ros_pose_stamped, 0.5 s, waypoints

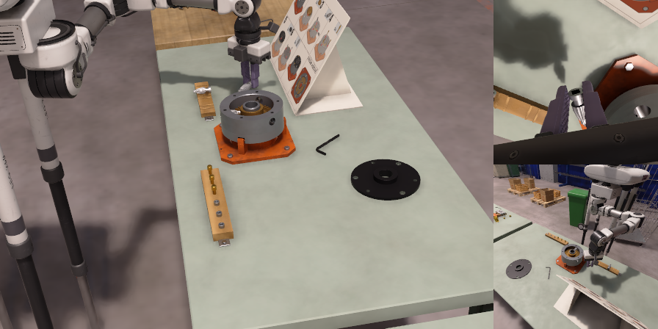R 672 279 92, -1 -1 -100, 78 -63 0, 18. Base. Camera 752 -1475 976, -5 83 -55, 100 2 -6
pose: {position: {x: 0.6719, y: 0.2788, z: 0.0916}, orientation: {x: 0.902, y: 0.432, z: -0.004, w: 0.002}}
gripper: {position: 0.0180}
base: {forward: 0.0000, left: 0.0000, turn_left: 0.000}

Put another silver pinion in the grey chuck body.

pose: {position: {x: 0.7240, y: 0.2518, z: 0.0960}, orientation: {x: 0.818, y: 0.575, z: -0.003, w: 0.002}}
gripper: {position: 0.0000}
base: {forward: -0.0001, left: 0.0000, turn_left: 0.000}
